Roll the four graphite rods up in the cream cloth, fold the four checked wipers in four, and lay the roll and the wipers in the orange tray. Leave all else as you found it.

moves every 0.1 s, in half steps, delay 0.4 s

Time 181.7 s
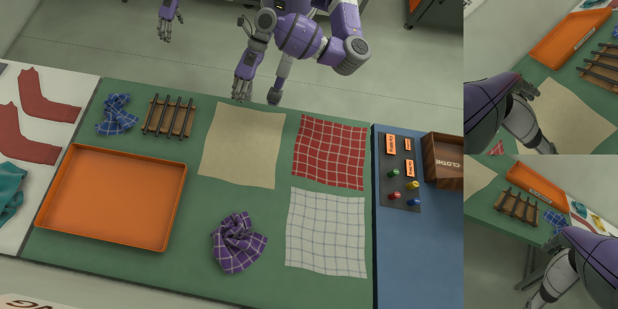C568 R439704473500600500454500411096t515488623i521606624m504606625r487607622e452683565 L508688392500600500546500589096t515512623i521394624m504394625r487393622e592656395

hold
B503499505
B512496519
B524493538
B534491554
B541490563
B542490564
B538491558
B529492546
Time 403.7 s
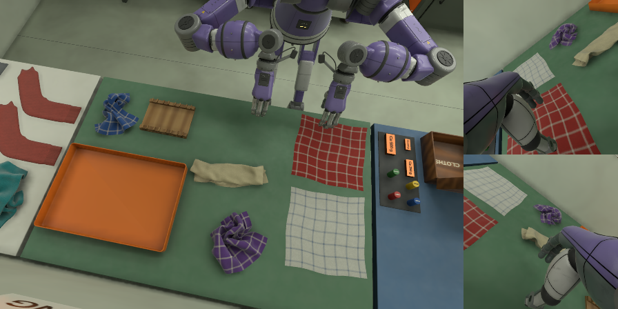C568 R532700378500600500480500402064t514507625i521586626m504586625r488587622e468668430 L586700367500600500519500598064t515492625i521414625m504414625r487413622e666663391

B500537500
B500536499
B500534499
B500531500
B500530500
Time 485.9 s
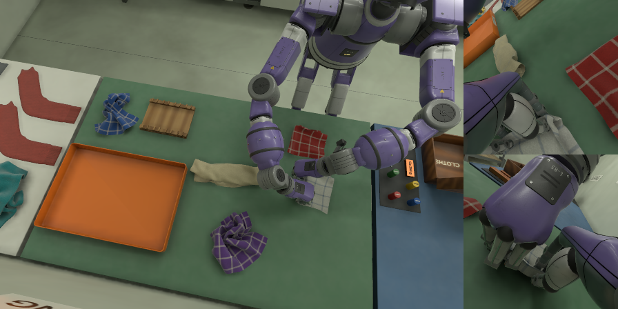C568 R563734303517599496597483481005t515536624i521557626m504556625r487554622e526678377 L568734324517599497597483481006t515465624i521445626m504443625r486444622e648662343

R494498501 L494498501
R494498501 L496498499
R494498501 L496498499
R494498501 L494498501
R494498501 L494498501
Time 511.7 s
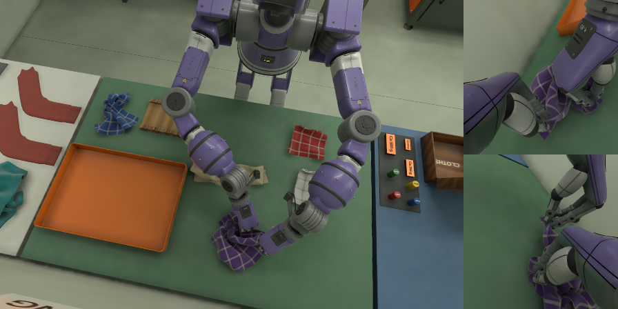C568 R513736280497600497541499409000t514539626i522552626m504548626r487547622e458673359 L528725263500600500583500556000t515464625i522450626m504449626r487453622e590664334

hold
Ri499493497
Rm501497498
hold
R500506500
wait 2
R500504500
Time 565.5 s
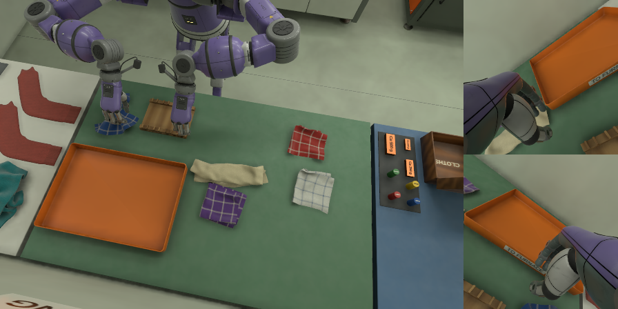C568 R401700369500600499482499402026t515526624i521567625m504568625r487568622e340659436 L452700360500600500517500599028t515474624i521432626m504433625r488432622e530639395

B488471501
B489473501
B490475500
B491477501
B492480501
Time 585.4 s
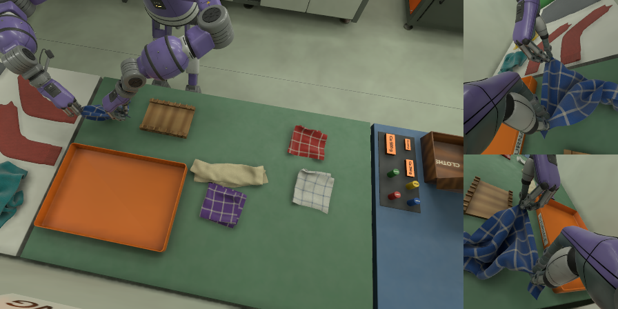C568 R354710379500600501576500435000t515538626i521553626m504552626r487547622e306663461 L397709375500600501594499533000t515462625i522450625m504451626r488453622e487643409

R502452521 L506454512499502502500e514472508
R504444522500496500500 L508448513500502500500e514470508
R503438519e494484505 L508442510500504500500e513470509
R503438517500496500500e494474505 L507440507500504500500
R501440513 L507440505500504500500
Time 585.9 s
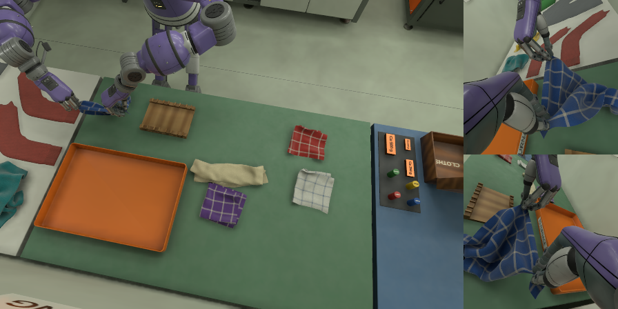C568 R355703383500600500576500435000t515538626i521553626m504553626r487547622e304660463 L398702377500600500595500532000t515462625i522450625m504450626r488453622e489639410

R500434507500498500500 L504436501500504500500
R501440506500496500500 L506440499
R502436504500496500500 L506438499500504500500
R500436503500496500500 L506436499500504500500
R500436503500496500500 L504436498500504500500e495472507
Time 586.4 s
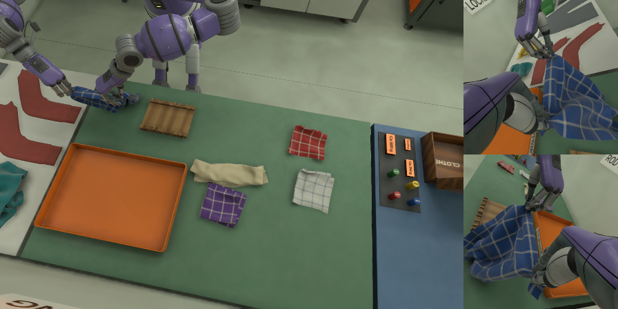C568 R355687387500600500578500437000t515538626i521553626m504553626r487547622e303654464 L400686379500600500596500528000t514462625i522450625m504450626r488453622e492632413

R500446503 L503444500
R499452502502496501500 L503452500500502500500
R499466502 L503466500501502498500
R500474500 L501474498
L500486500500502500500
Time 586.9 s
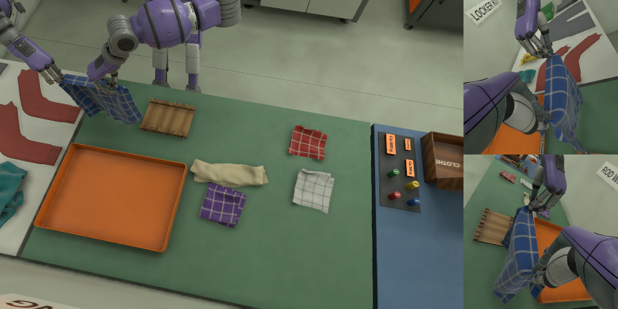C568 R356670388500600499580500440000t515538626i521553626m504553626r487547622e304648462 L401670379500600500597501526000t514462625i522451625m504450626r488453622e492626414

R500496500
hold
hold
hold
hold
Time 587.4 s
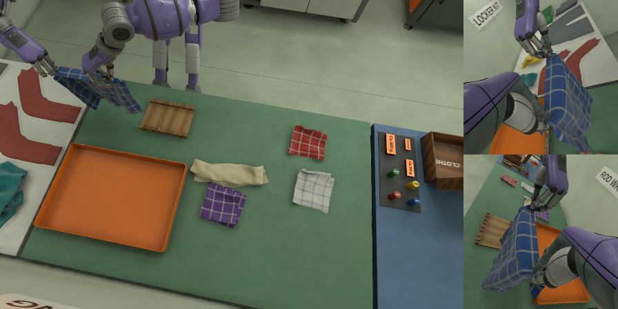C568 R356665388500600500581500441000t515538626i521553626m504553626r487547622e306646460 L401665379500600500597500524000t514462625i522451625m504450626r488453622e492625415

hold
hold
B500501500
B500503500
B500506500
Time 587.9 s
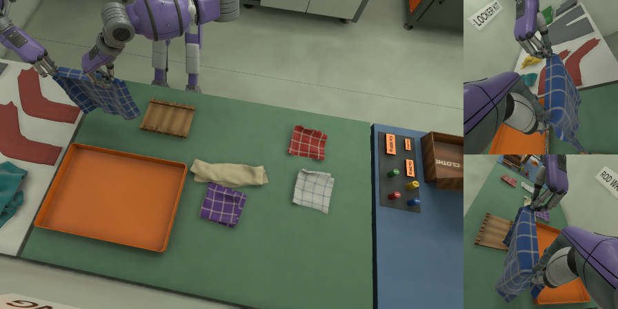C568 R356665388499600500581500441000t515538626i521553626m504553626r487547622e306646460 L401665379500600500597500524000t514462625i522451625m504450626r488453622e492625415

B501510500
L503500500 B501513499
B501516499
B501518499
B501521500
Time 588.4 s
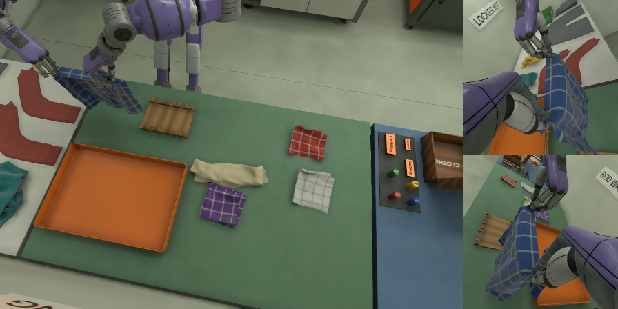C568 R358665388500600500581500441000t515538626i521553626m504553626r487547622e308646460 L403665378500600500597500524000t514462625i522451625m504450626r488453622e494625414

B502524500
B502527499
B502529499
B502531499
B502533499
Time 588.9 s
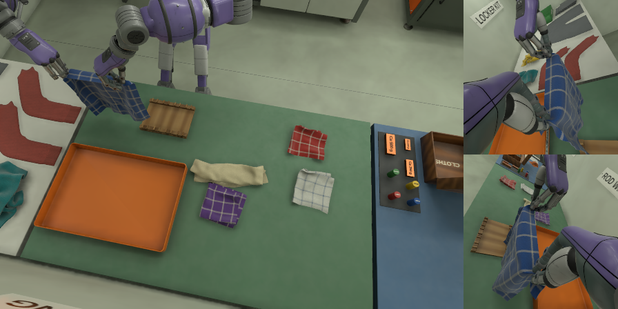C568 R369665385500600500581500441000t515538626i521553626m504553626r487547622e317646458 L414665376500600500597500524000t514462625i522451625m504450627r488453622e503625412

B502535499
B502536499
B502538499
B503540499
B503541499
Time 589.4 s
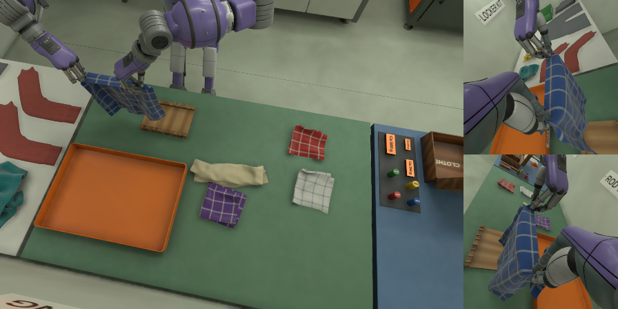C568 R383665382500600500580500441000t515538626i521553626m504553626r487547622e333646454 L429665372500600500597500523000t514462625i522451625m504450627r488453622e519625408

B503541499
B502541499
B502541499
B503541499
B503540499
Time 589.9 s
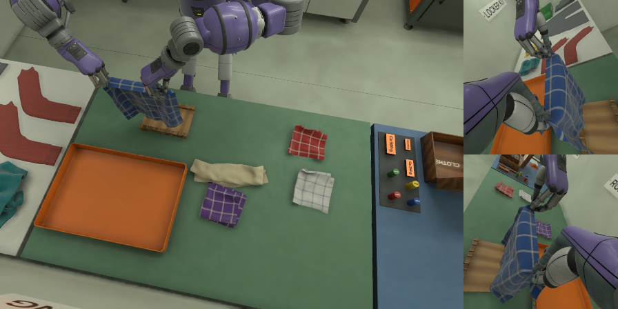C568 R403665377500600500580500440000t515538626i521553626m504553626r487547622e353646450 L448665367500600500597500523000t514462625i522451625m504450627r488453622e539625402

B503541499
B502540498
B502539498
B502536499
B503535499
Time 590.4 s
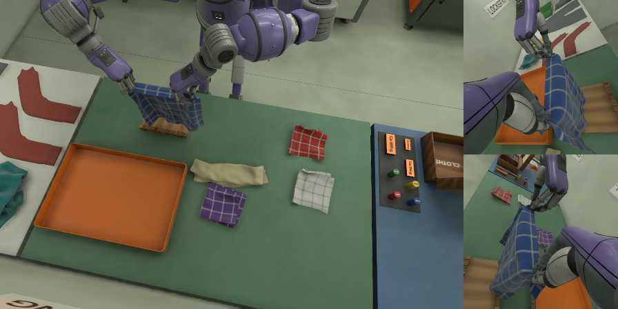C568 R423665372499600500580501440000t515538626i521553626m504553626r487547622e374646445 L469665362500600500597500523000t514462625i522451625m504450627r488453622e559625397

B503534499
B502533499
B501531500
B501528499
B502525499
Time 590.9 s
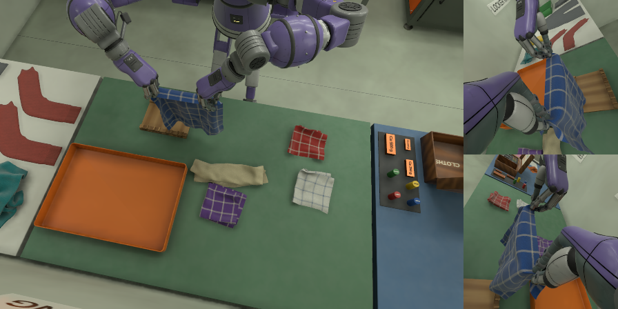C568 R441665367500600500580500440000t515538626i521553626m504553626r487547622e392646441 L486665357500600500598500522000t514462625i522451625m504450627r488453622e577625392

B502522499
B501519500
B501517500
R499498502 B501514500
B501511499
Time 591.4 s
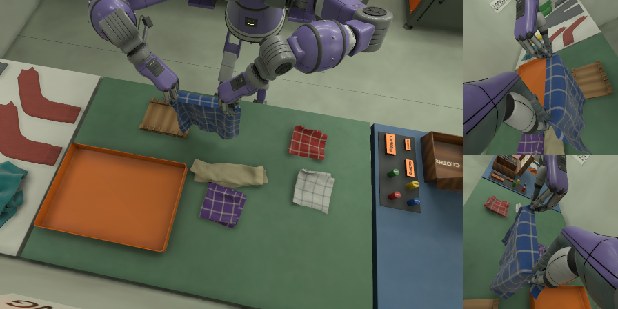C568 R454665364499600500579501439000t515538626i521553626m504553626r487547622e406646437 L500665354500600500598500522000t514462625i522451625m504450627r488453622e591625388

B501508499
hold
hold
hold
hold
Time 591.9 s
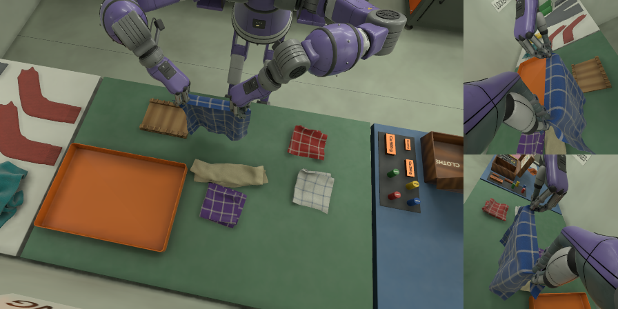C568 R461665362499600500579501439000t515538626i521553626m504553626r487547622e412646436 L506665352500600500598500522000t514462625i522451625m504450627r488453622e597625386

hold
hold
hold
hold
hold
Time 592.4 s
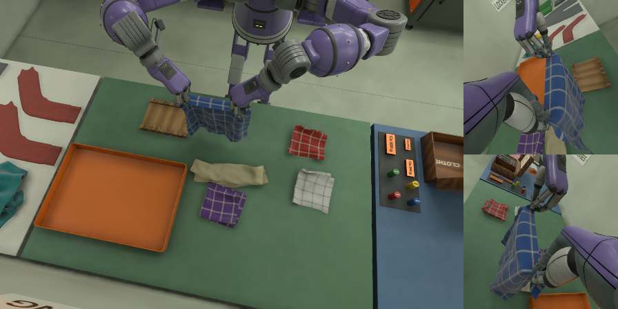C568 R461665362500600500579500439000t515538626i521553626m504553626r487547622e412646436 L506665352500600500598500522000t514462625i522451625m504450627r488453622e597625386

hold
hold
hold
R508500489 L507500490
R516500477500498500500 L518500478500502500500
